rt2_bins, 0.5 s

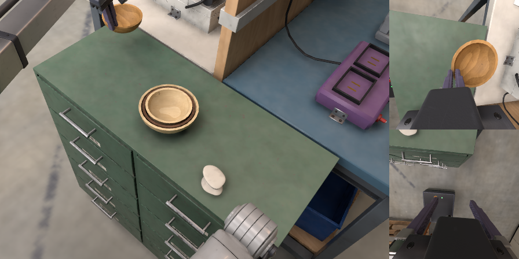R 523 -203 128, 0 0 -100, 0 -100 0, 80. L 885 508 132, 19 3 -98, 97 17 20, 6. Camera 308 -227 853, 49 33 -81, 64 -77 8

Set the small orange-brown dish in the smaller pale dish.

0 128 128 128 128 128 128 0 93 62 128 128 128 79 255
